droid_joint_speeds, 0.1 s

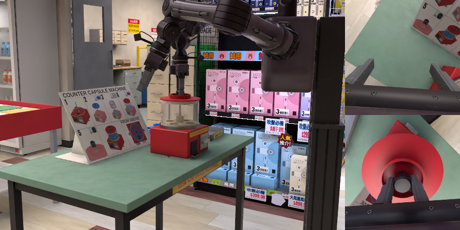R joints 120 5 -112 90 -71 30 146, 469 24 253, 0 0 -100, -46 89 0, 33. L joints 118 65 -102 112 -84 -6 -33, 525 321 303, 41 9 -91, 20 -98 0, 110. Torso joints 717. Base. Camera 66 1577 420, 27 -95 -16, -96 -27 1

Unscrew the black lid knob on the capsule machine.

[0.14, -0.03, -0.20, 0.07, 0.28, 0.14, -0.87, 0.78, -0.01, 0.01, -0.01, 0.01, 0.02, -0.01, 0.00, 0.00, 0.008, 0.000, 0.000, 0.00]
